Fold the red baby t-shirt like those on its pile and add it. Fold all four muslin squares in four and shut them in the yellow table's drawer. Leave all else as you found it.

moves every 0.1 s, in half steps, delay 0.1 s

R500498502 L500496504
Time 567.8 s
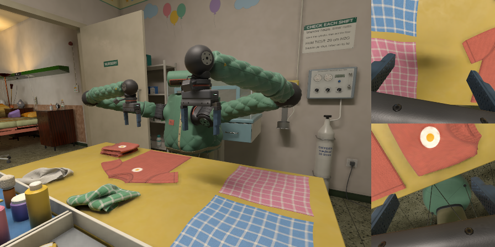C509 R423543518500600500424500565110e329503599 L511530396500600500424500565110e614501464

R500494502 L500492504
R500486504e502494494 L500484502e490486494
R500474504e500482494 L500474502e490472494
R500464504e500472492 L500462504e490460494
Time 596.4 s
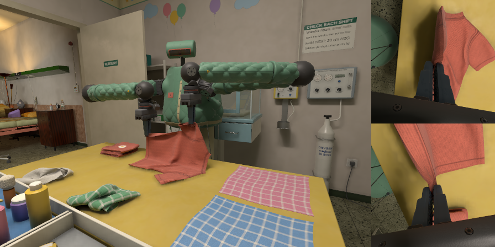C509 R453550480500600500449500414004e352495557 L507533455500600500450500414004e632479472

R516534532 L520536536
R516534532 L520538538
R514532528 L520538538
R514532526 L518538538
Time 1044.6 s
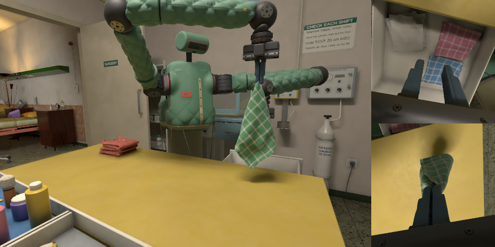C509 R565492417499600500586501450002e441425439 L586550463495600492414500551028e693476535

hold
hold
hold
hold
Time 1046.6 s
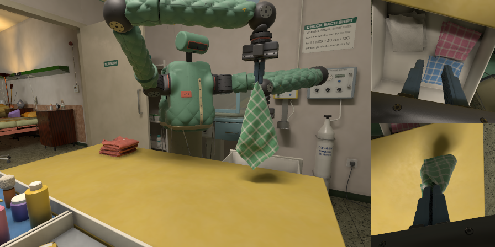C509 R565492417499600500586501450002e440425439 L586550463495600492414500551028e693476535

hold
hold
hold
hold
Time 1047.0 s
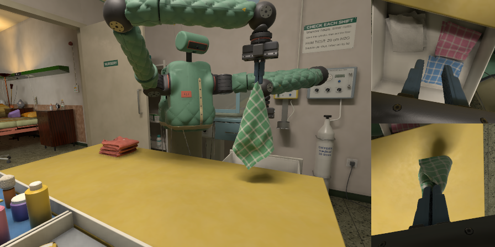C509 R565492417499600500586501450002e440425439 L586550463495600492414500551028e693476535

hold
hold
hold
hold
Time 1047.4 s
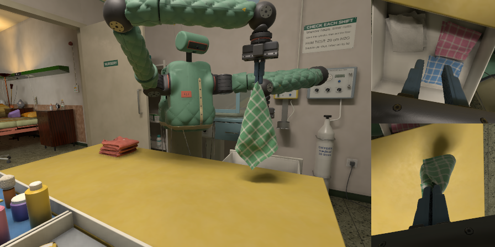C509 R565492417499600500586501450002e440425439 L586550463495600492414500551028e693476535

hold
hold
hold
hold
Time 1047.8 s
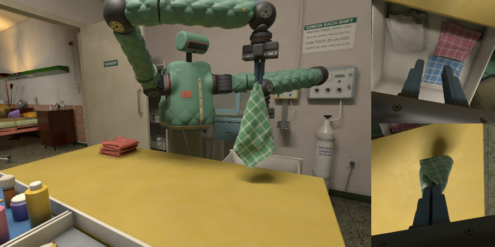C509 R565492417499600500586501450002e440425439 L586550463495600492414500551028e693476535

hold
hold
hold
hold
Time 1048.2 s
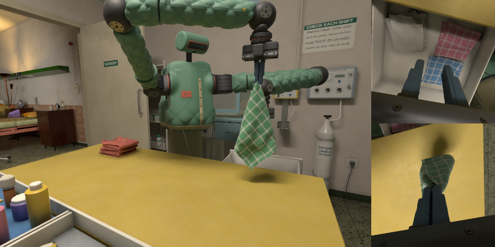C509 R565492417499600500586501450002e440425439 L586550463495600492414500551028e693476535

hold
hold
hold
hold
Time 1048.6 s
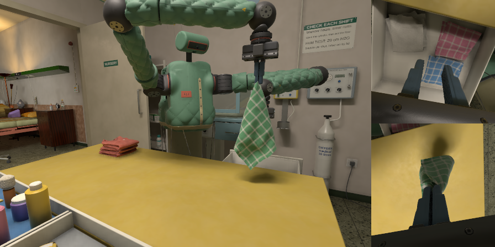C509 R565492417499600500586501450002e440425439 L586550463495600492414500551028e693476535

hold
hold
hold
hold
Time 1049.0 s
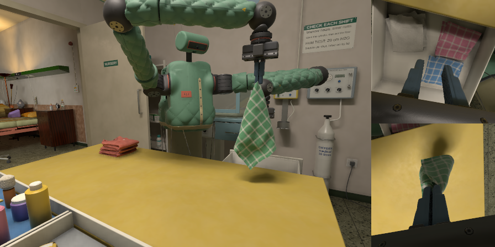C509 R565492417499600500586501450002e440425439 L586550463495600492414500551028e693476535

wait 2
R500498504500494500500e514508496
R504500506500484498500e518512494 L498498502500502500500
R508502506500476498500 L498498500500504500500
R510506504500470500500 L498496500500508498500
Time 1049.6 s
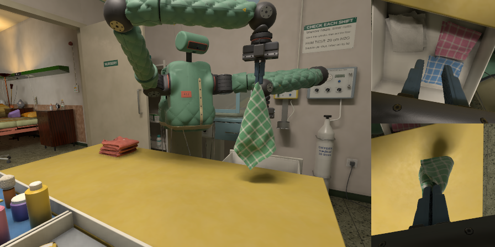C509 R565492418500600500589500454002e441425439 L586550463495600493414500551028e693476535

R512512502500466500500 L496496498500510498500
R512516500500464500500e524532484 L496498498500512500500
R512518498500464498500e524530486 L498498496502514500500
R512522498500464498500e524532486 L498496496502516498500
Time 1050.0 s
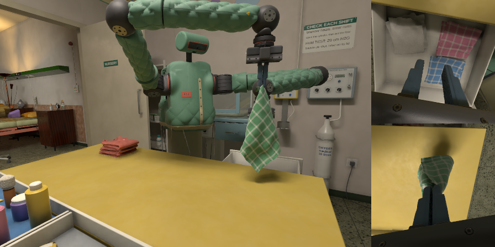C509 R568495418500600500597500476002e443429437 L586550462495600493418500557028e692476534

R512526496500464500500 L496496496500518498500
R510526492500464500500 L496496496500518498500
R508532484500466500500 L498498494500518498500
R504540476500466498500 L496498492502520498500
